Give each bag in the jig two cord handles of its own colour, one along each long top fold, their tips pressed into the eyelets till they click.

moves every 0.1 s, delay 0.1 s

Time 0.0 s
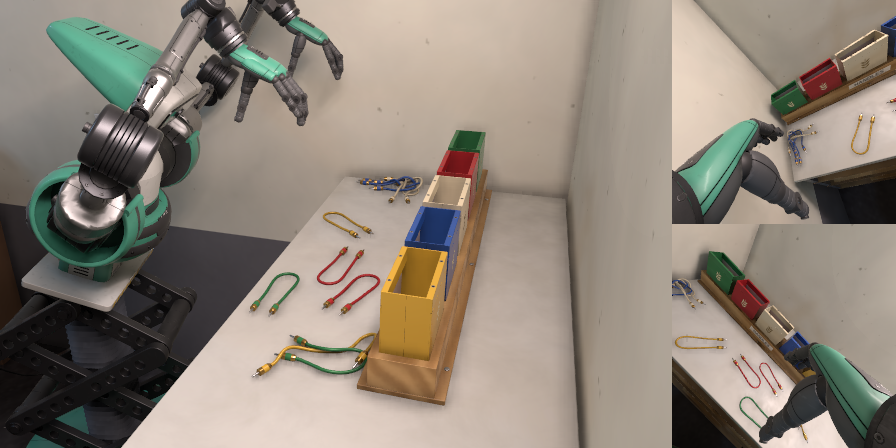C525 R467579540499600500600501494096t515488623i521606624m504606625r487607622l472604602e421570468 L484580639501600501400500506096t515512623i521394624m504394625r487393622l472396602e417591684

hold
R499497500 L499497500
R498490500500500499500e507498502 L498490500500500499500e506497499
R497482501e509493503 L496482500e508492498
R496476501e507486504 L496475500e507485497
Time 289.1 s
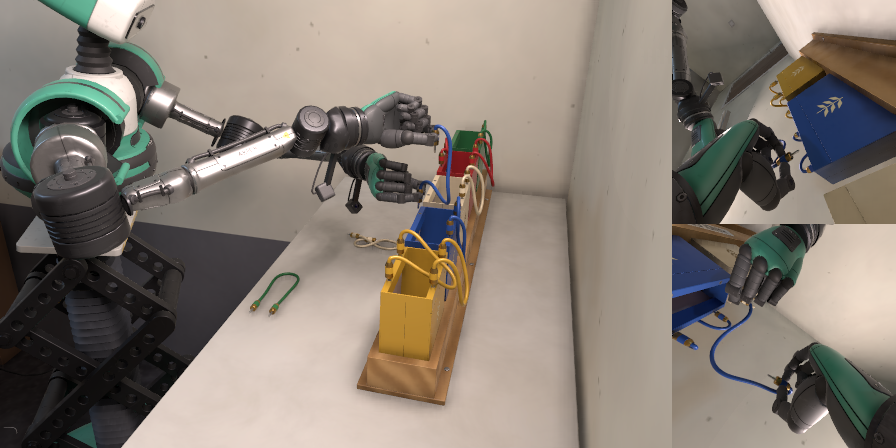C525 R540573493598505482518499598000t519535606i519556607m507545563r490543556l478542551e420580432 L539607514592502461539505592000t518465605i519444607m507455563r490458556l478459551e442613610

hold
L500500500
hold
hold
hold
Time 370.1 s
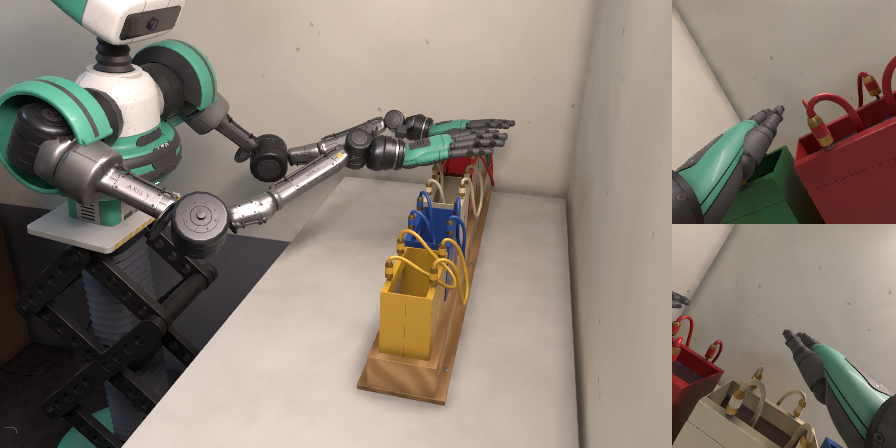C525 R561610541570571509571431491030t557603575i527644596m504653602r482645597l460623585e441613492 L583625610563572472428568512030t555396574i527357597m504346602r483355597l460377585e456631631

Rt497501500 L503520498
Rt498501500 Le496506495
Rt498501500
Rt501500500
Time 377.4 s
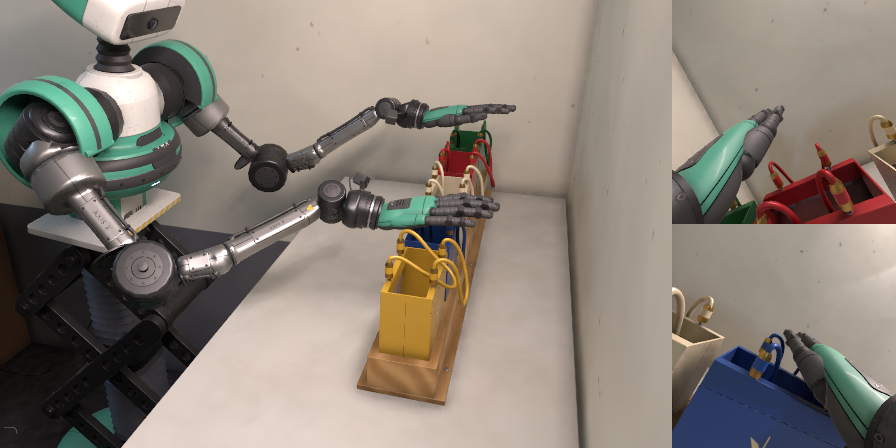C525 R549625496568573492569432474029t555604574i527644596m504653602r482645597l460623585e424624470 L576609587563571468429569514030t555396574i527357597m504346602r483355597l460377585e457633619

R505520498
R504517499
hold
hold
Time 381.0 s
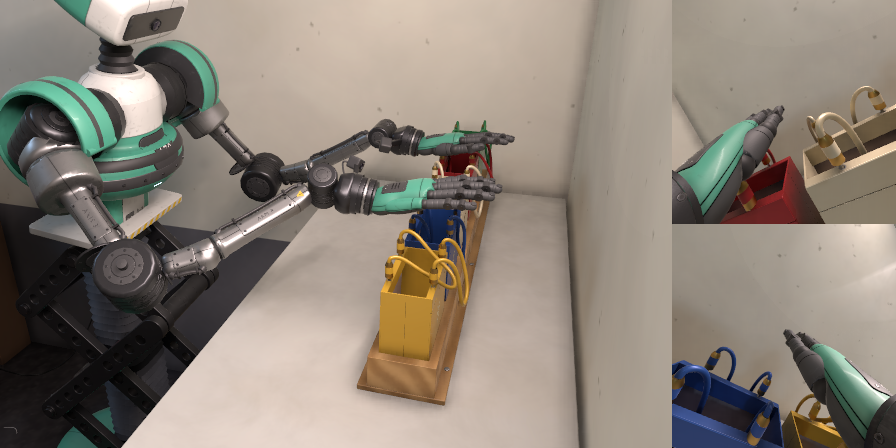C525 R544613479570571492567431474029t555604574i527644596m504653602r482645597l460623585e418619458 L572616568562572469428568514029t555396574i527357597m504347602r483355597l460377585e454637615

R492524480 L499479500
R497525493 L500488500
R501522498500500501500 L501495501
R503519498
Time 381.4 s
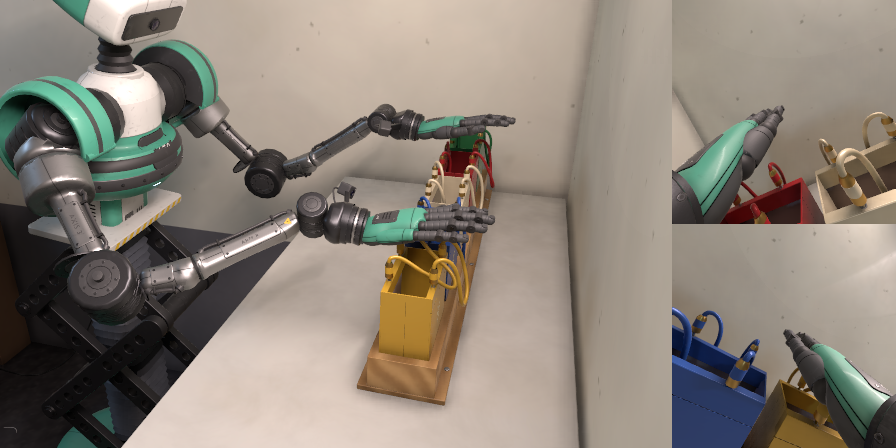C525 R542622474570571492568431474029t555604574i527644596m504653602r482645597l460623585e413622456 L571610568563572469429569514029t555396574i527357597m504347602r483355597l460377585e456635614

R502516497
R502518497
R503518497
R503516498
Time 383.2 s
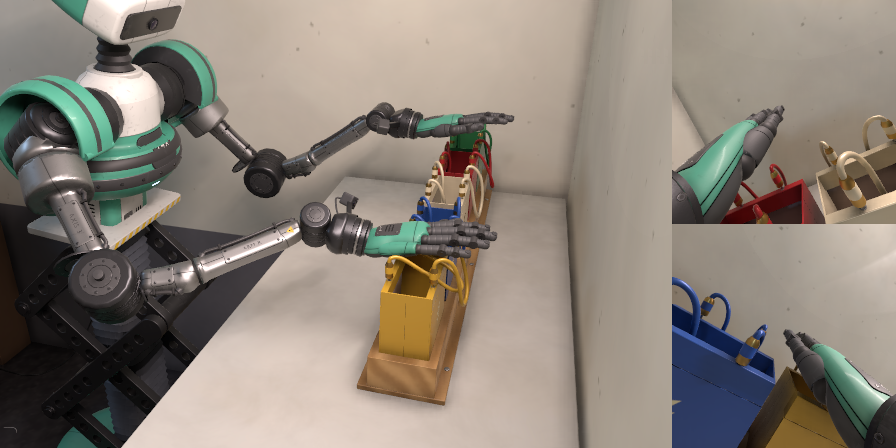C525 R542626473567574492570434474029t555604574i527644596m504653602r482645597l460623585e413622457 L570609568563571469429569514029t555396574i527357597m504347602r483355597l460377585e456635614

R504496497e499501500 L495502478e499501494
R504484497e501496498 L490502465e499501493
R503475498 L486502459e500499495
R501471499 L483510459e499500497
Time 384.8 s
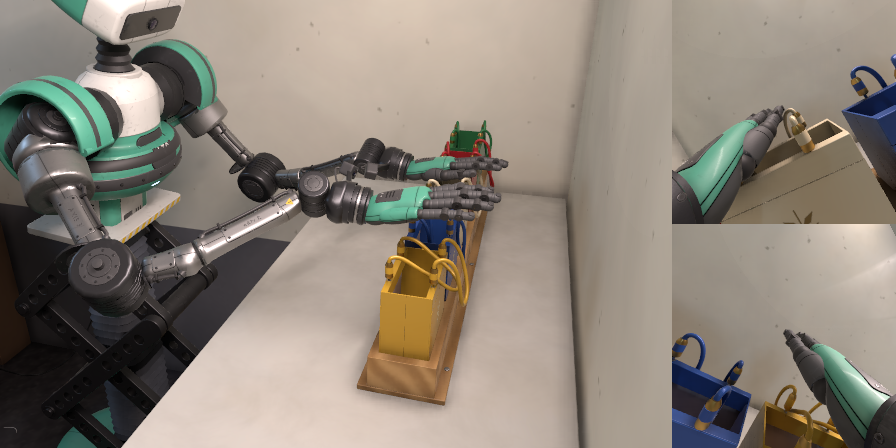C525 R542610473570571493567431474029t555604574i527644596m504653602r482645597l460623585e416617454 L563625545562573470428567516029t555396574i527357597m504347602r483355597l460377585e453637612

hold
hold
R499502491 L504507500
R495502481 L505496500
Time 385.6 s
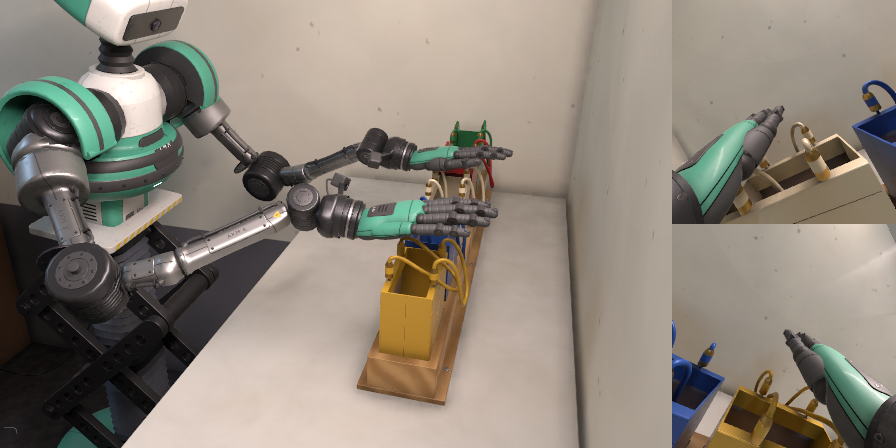C525 R537613459570571493568431474029t555604574i527644596m504653602r482645597l460623585e407615447 L565616544562572469428568514029t555396574i527357597m504347602r483355597l460377585e456635611

R492524485 L499479501
R498524494 L501487501
R502522499e498507504 L501495500
R503519499e500505504
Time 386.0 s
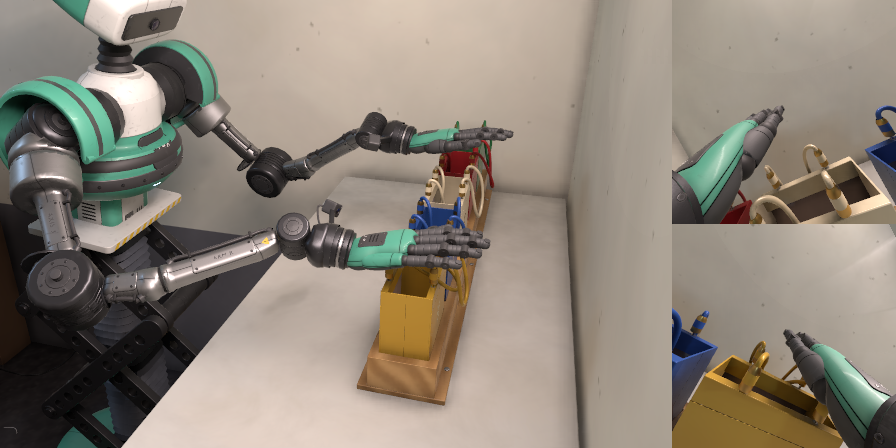C525 R536622455570571493568431474029t555604574i527644596m504653602r482645597l460623585e403618448 L565610545563571469429569514029t555396574i527357597m504347602r483355597l460377585e458633611

R502516499 L499499500
R502518499
R503518498
R503517499
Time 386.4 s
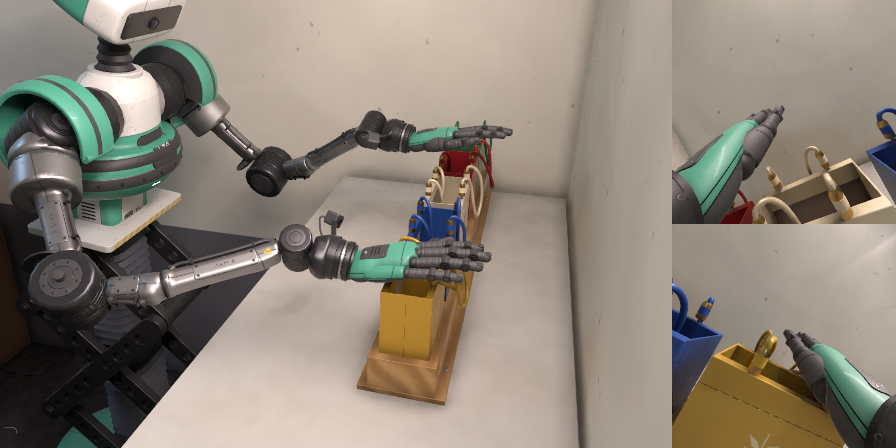C525 R536625454569572492568432474029t555604574i527644596m504653602r482645597l460623585e404618448 L564609545563571469429569514029t555396574i527357597m504347602r483355597l460377585e458633611

R503517499
R504517498
R504517498
hold
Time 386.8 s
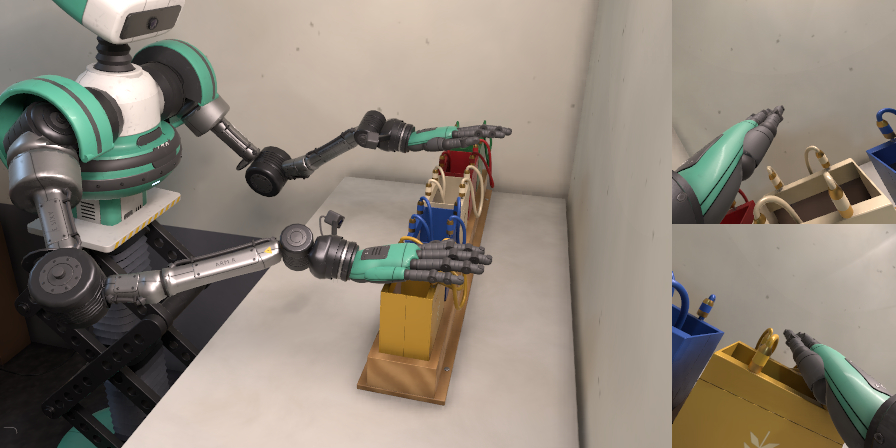C525 R536626454568573492570433474029t555604574i527644596m504653602r482645597l460623585e404617448 L564609545563571469429569514029t555396574i527357597m504347602r483355597l460377585e458633611

L503502498
hold
hold
R505509499 L504503498501500503500
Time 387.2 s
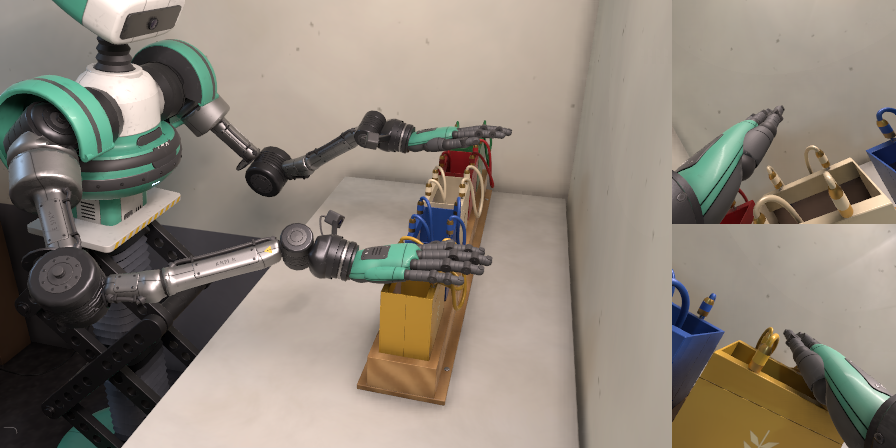C525 R536626454567574492570434474029t555604574i527644596m504653602r482645597l460623585e404617447 L564610545563571469429569514029t555396574i527357597m504347602r483355597l460377585e458633611

R505499499 L506506498502500506500
R505488499 L507509498504500510500
R503478499 L507511498505500514500
R501472500 L506511499506500515500
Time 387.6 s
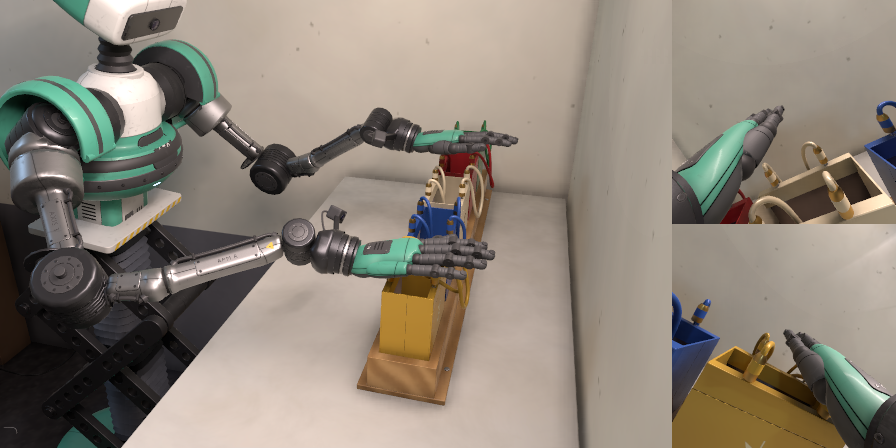C525 R537621454568573492569432474029t555604574i527644596m504653602r482645597l460623585e405616447 L566613545553580472420558517029t555396574i527357597m504347602r483355597l460377585e462629609

R500471500 L503511499506500515500
R499477500 L502512500505500515500
R500485500 L502512500505500515500
R500493500 L502516500504500511500
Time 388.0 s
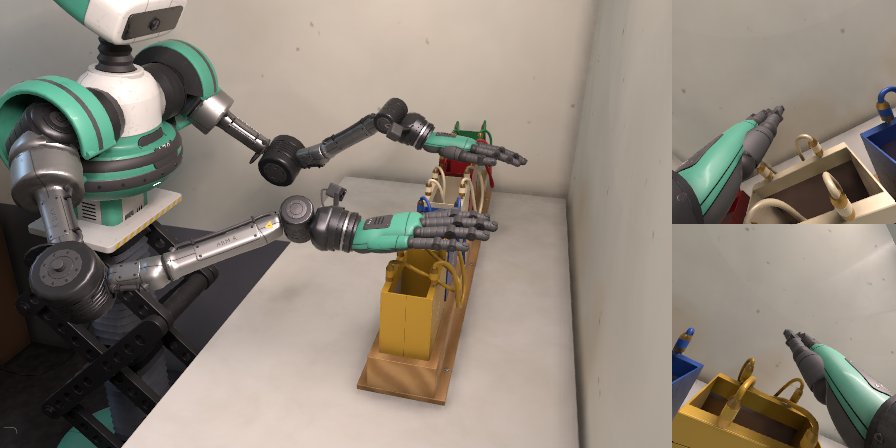C525 R537611454570571493568431474029t555604574i527644596m504653602r482645597l460623585e406613446 L566619545533592479410538521029t555396574i527357597m504347602r483355597l460377585e467622606

R500498500 L501519500502500506500
L501521500
L502520499e498504503
Re501497498 L502518499500500500500e499502505
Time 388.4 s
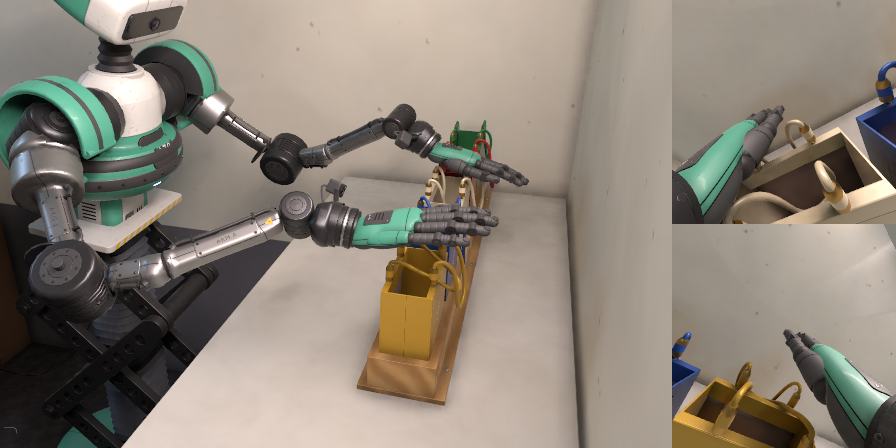C525 R537611454570571493568431474029t555604574i527644596m504653602r482645597l460623585e406613446 L567627544529594480408533521029t555396574i527357597m504347602r483355597l460377585e467623605

L502517500e500501505
L503519500e499502504
L503519500
L503520500
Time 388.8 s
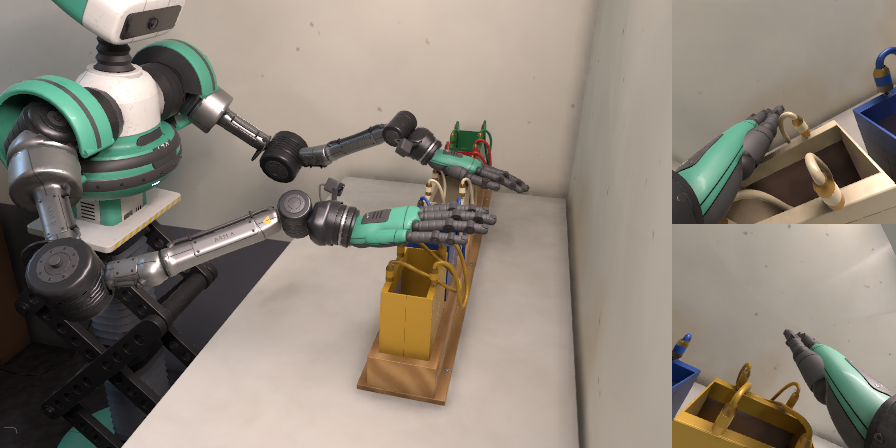C525 R536610454570571493567431474029t555604574i527644596m504653602r482645597l460623585e406612445 L567629544529594481408532522029t555396574i527357597m504347602r483355597l460377585e468622607

L503520499
L504520499
hold
hold
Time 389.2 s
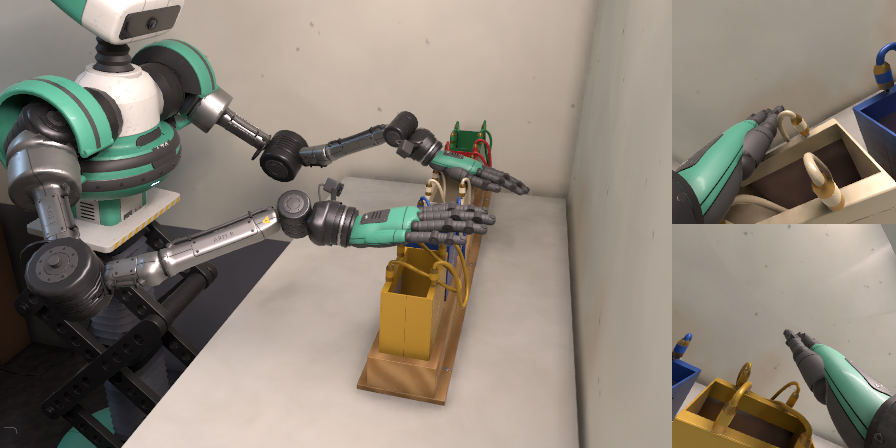C525 R536610454570571493567431474029t555604574i527644596m504653602r482645597l460623585e406612445 L568629544528594482408531522029t555396574i527357597m504347602r483355597l460377585e468621606

hold
R506504499501501504500 L503508500
R507507499502501508500 L503497500
R508510499503500512500 L503486499
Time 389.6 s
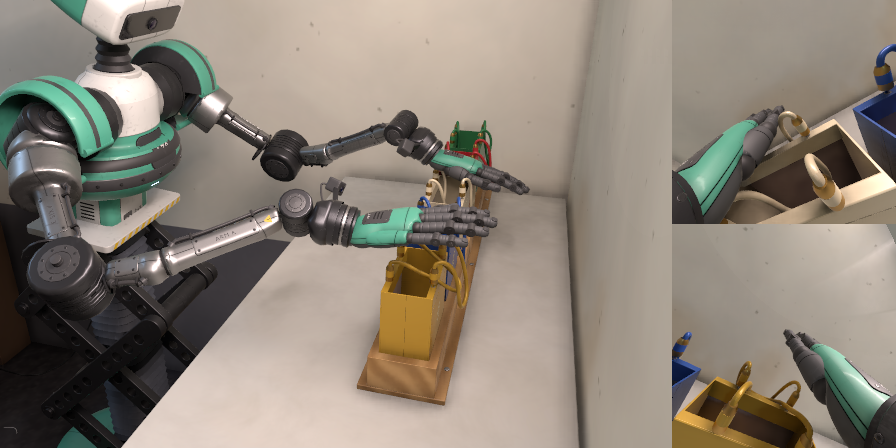C525 R537612454566575493571435472029t555604574i527644596m504653602r482645597l460623585e407611445 L568628544527595482407530522029t555396574i527357597m504347602r483355597l460377585e469621606

R507511499503500515500 L502475499
R505510499504500516500 L500469500
R502510499504500516500 L499471501
R502512499504500516500 L499479500
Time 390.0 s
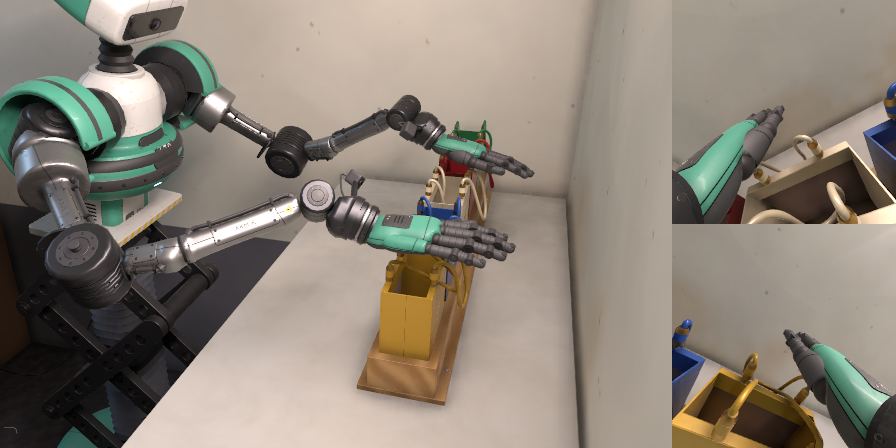C525 R539617453548588498583454469029t555604574i527644596m504653602r482645597l460623585e414605446 L568618544528594481408532521029t555396574i527357597m504347602r483355597l460377585e471617605

R502513500503500515500 L500487500
R502517500502500510500 L501495500
R501520500501500505500
R501520499
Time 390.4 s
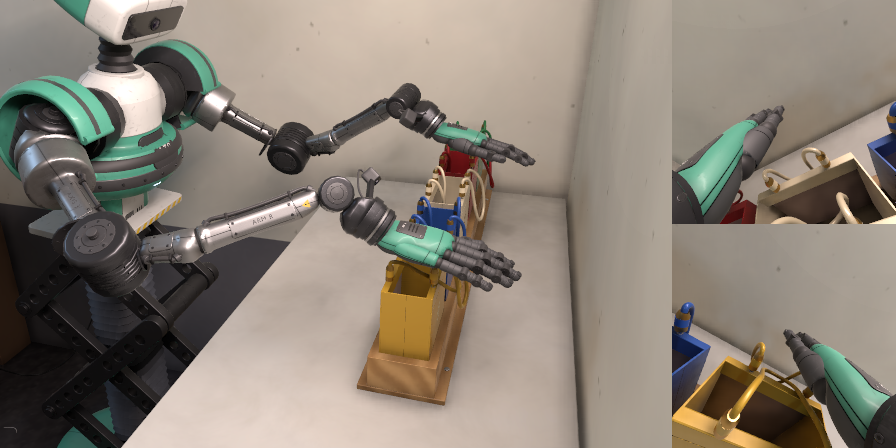C525 R539625453534594501589468468029t555604574i527644596m504653602r482645597l460623585e418604449 L569614544528594481408532521029t555396574i527357597m504347602r483355597l460377585e472616605

R501517498 L499499500
R502517498
R502519498e499503501
R502519498
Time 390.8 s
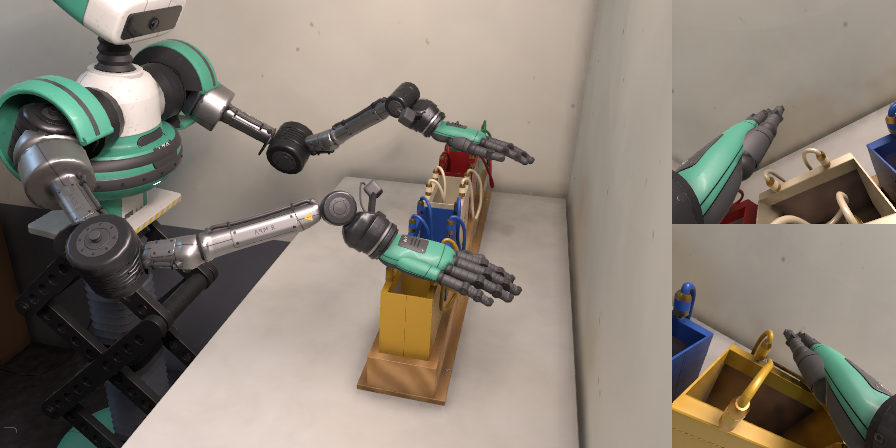C525 R540628453534594500589468468029t555604574i527644596m504653602r482645597l460623585e419605449 L568614544528594480408532521029t555396574i527357597m504347602r483355597l460377585e472616605

R501520497
R502521498
R502522498
hold
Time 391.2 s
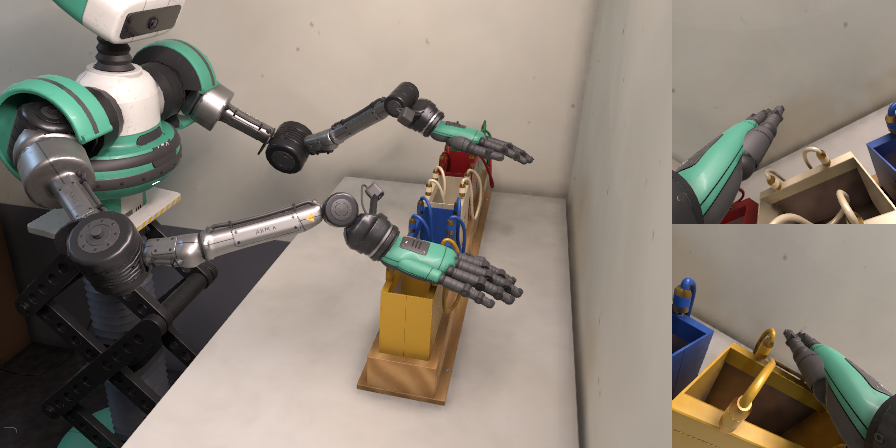C525 R540629453534594500589468469029t555604574i527644596m504653602r482645597l460623585e419604450 L568614544528594480408532521029t555396574i527357597m504347602r483355597l460377585e472616605

hold
hold
hold
R503521496 L505502509
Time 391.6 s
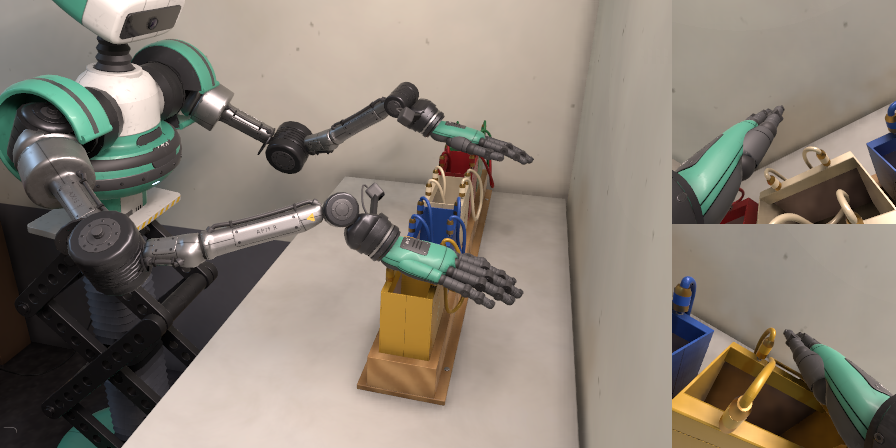C525 R540629453533594500590468469029t555604574i527644596m504653602r482645597l460623585e420604450 L568614544528594480408532521029t555396574i527357597m504347602r483355597l460377585e472616605

R504521495 L508502522
R504520497 L511502537
R503519500 L513502544
R501519501 L512501540
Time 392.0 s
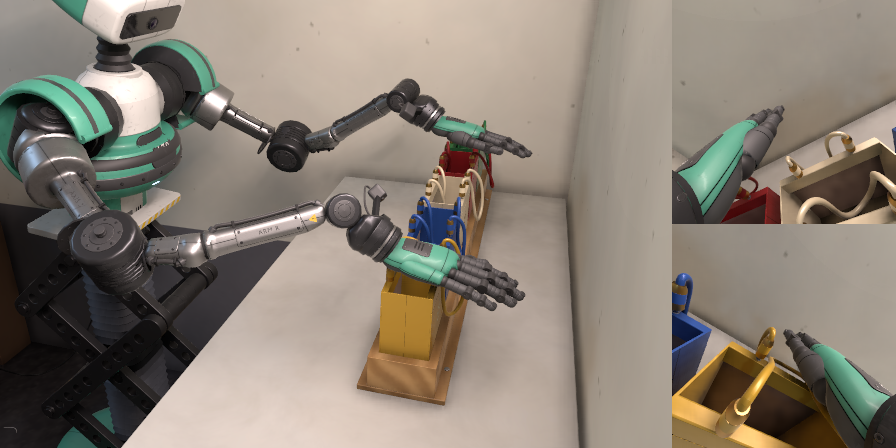C525 R541629452533595499590469468029t555604574i527644596m504653602r482645597l460623585e420604450 L570614559528594480408532521029t555396574i527357597m504347602r483355597l460377585e471617613

R500519501 L510501529
R499519500 L507502514
R498519498 L504502504
R500519496501501498500
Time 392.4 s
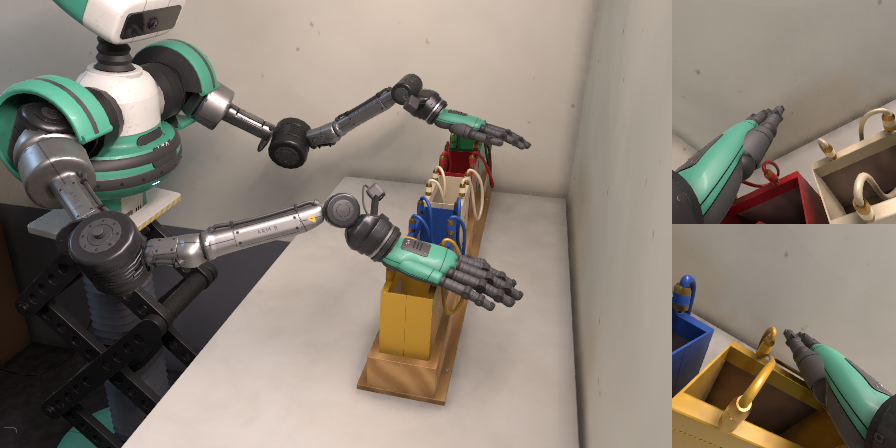C525 R540629453532595500590470469029t555604574i527644596m504653602r482645597l460623585e419604450 L573614567528594480408532521029t555396574i527357597m504347602r483355597l460377585e471617617

R502519494
R503518496
R503518498
R503518499
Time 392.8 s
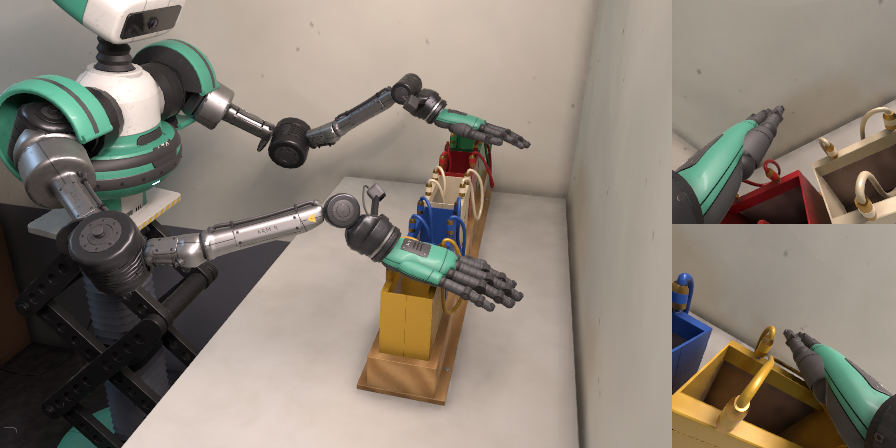C525 R540629452532595500590469468029t555604574i527644596m504653602r482645597l460623585e420604450 L572614567528594480408532521029t555396574i527357597m504347602r483355597l460377585e471617617

hold
hold
hold
R503521497
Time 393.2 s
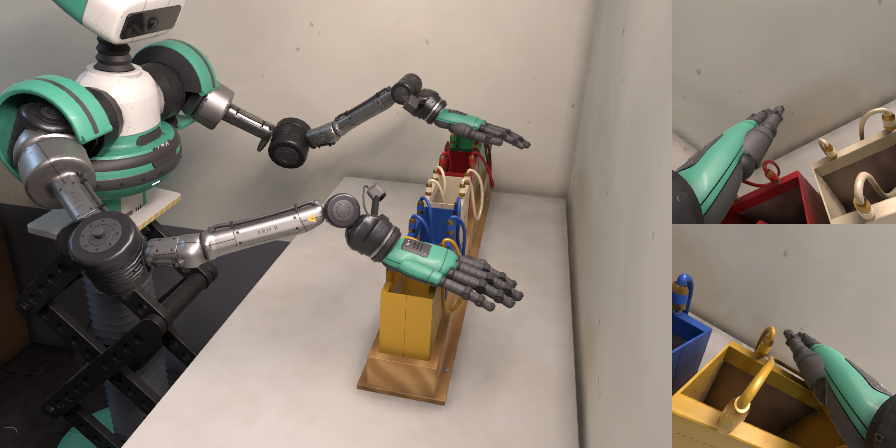C525 R540629453532595500590469468029t555604574i527644596m504653602r482645597l460623585e420604450 L572614567528594480408532521029t555396574i527357597m504347602r483355597l460377585e471617617

R504523496
R504522498
R504522500
R502522501
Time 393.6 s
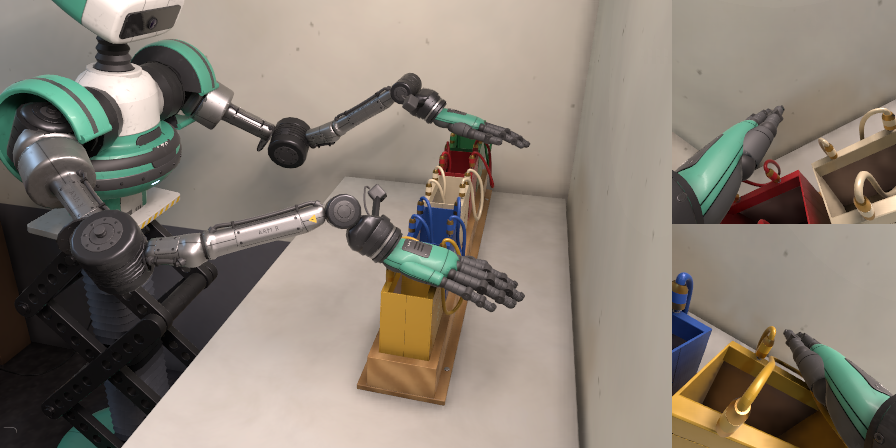C525 R541630453532595500590469468029t555604574i527644596m504653602r482645597l460623585e420604451 L572613567528594480408532521029t555396574i527357597m504347602r483355597l460377585e471617617

R499522501
R497522499
R497522497
R500522495
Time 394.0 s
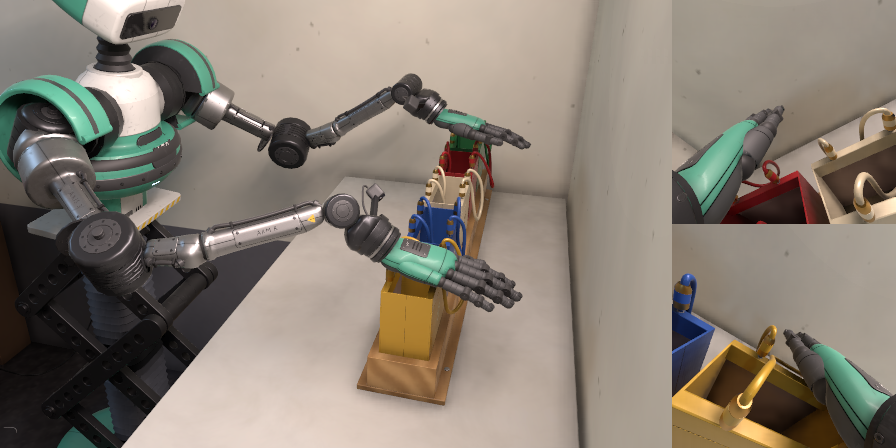C525 R540630453531595501590470469029t555604574i527644596m504653602r482645597l460623585e419605450 L572614567528594480408532521029t555396574i527357597m504347602r483355597l460377585e471617617

R503522493
R504522495
R503521498
hold
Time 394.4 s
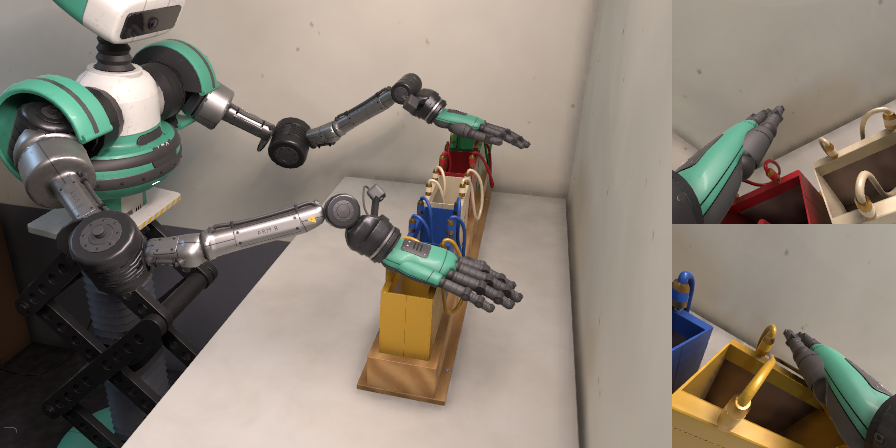C525 R540630452532595500590470468029t555604574i527644596m504653602r482645597l460623585e420605450 L572614567528594480408532521029t555396574i527357597m504347602r483355597l460377585e471617617

hold
hold
R502522498
hold
R504523495
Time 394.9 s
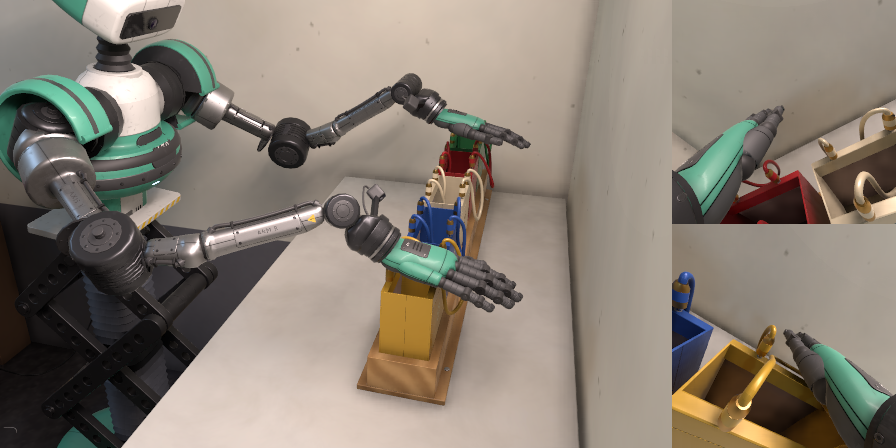C525 R540630453532595500590470468029t555604574i527644596m504653602r482645597l460623585e420605450 L572614567528594480408532521029t555396574i527357597m504347602r483355597l460377585e471617617

R505525493
R505525496
R505524499
R503523500
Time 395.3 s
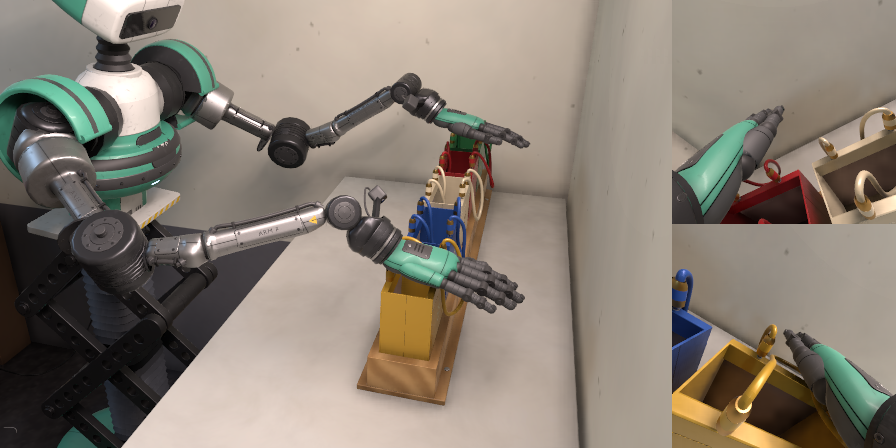C525 R541630453532595499590470468029t555604574i527644596m504653602r482645597l460623585e421605451 L572613567528594480408532521029t555396574i527357597m504347602r483355597l460377585e471617617

R500523501
R498523500
R497523497
R498522494
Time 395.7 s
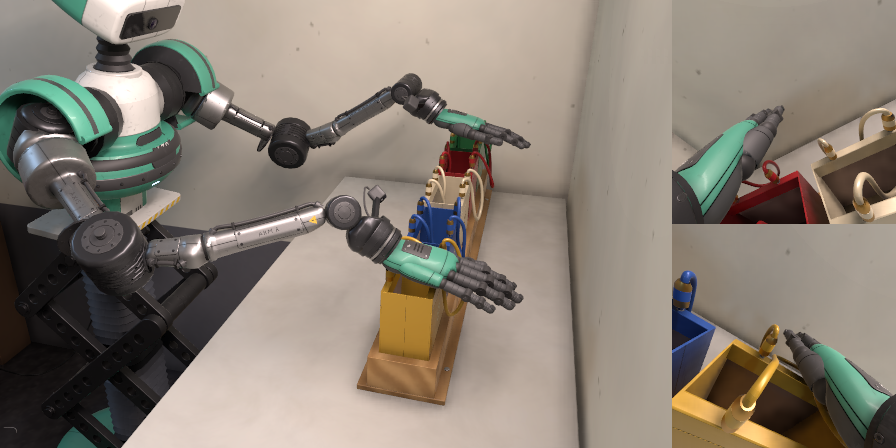C525 R540630453531595501590471469029t555604574i527644596m504653602r482645597l460623585e420605450 L572614567528594480408532521029t555396574i527357597m504347602r483355597l460377585e471617617

R500522493
R503522494
R505522496
R504522497
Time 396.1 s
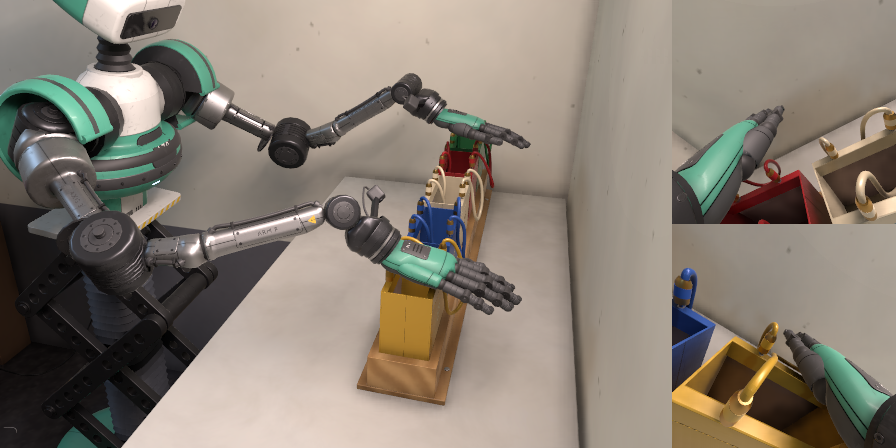C525 R540630453530595500591471469029t555604574i527644596m504653602r482645597l460623585e420605450 L572614567528594480408532521029t555396574i527357597m504347602r483355597l460377585e471617617

R503522497
hold
hold
R502511496 L503513498
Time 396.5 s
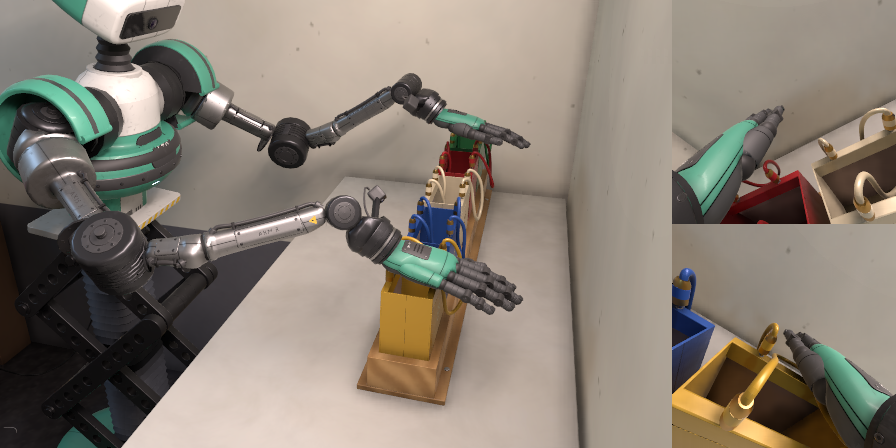C525 R540630453531595500590471469029t555604574i527644596m504653602r482645597l460623585e420605451 L572613567528594480408532521029t555396574i527357597m504347602r483355597l460377585e471617617

R502500496 L503524498501500501500
R503488496 L503529498
R503476497e498492495 L502527498
R501469499e500488495 L501523499
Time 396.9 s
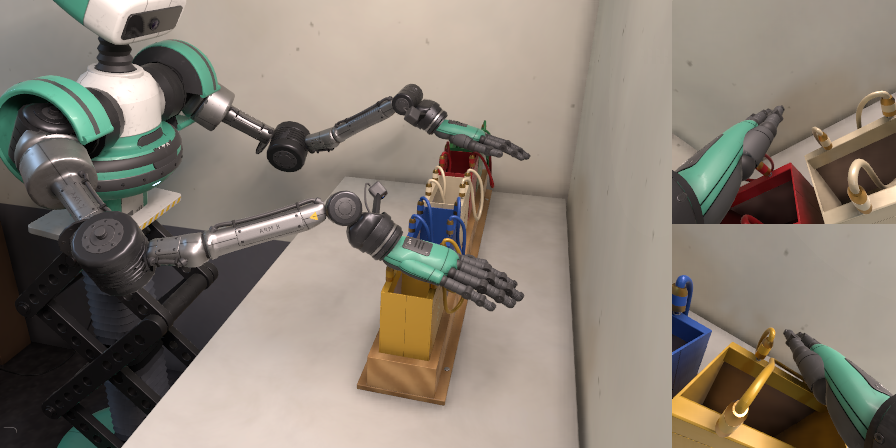C525 R541627452531595501590470468029t555604574i527644596m504653602r482645597l460623585e420603450 L573623567527594481407531522029t555396574i527357597m504347602r483355597l460377585e469621617

R499470500 L501519501
R499478500 L502517501
R500487500 L503520500
R502496500 L503521500
